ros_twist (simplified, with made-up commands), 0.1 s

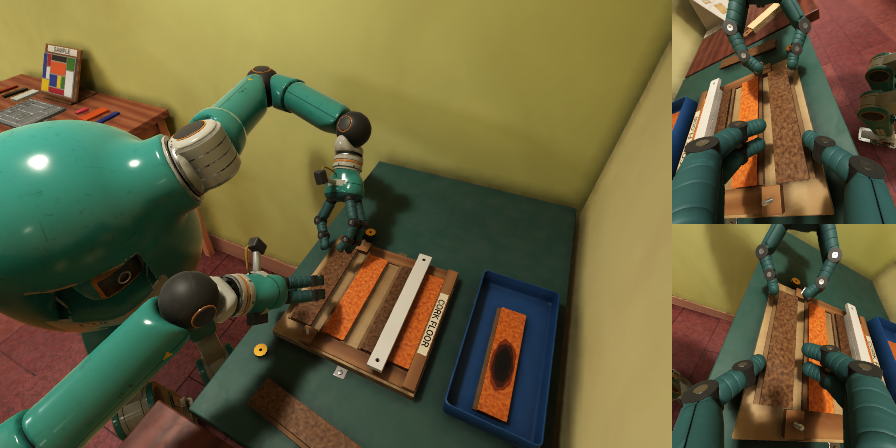R 298 305 52, -25 71 -65, 68 61 41, 38, tips 0 -29 145, 12 27 146, -12 27 146. L 230 409 50, 54 -52 -66, -84 -37 -40, 39, tips 0 29 146, 12 -27 146, -12 -28 146. Base. Camera 700 172 585, -66 34 -68, 49 87 -5

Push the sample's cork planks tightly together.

right_twist: {linear: {x: -0.004, y: 0.010, z: -0.056}, angular: {x: 0.00, y: 0.00, z: 0.00}}
right_gripper: {position: 0.038}
right_thumb: {thumb_x: 0.000, thumb_y: 0.000, thumb_z: 0.000}
right_index: {index_x: 0.000, index_y: 0.000, index_z: 0.000}
right_middle: {middle_x: 0.000, middle_y: 0.000, middle_z: 0.000}
left_twist: {linear: {x: 0.004, y: -0.012, z: -0.057}, angular: {x: 0.00, y: 0.00, z: 0.00}}
left_gripper: {position: 0.039}
left_thumb: {thumb_x: 0.000, thumb_y: 0.000, thumb_z: 0.000}
left_index: {index_x: 0.000, index_y: 0.000, index_z: 0.000}
left_middle: {middle_x: 0.000, middle_y: 0.000, middle_z: 0.000}
cmd_vel: {linear: {x: 0.000, y: 0.000}, angular: {z: 0.00}}
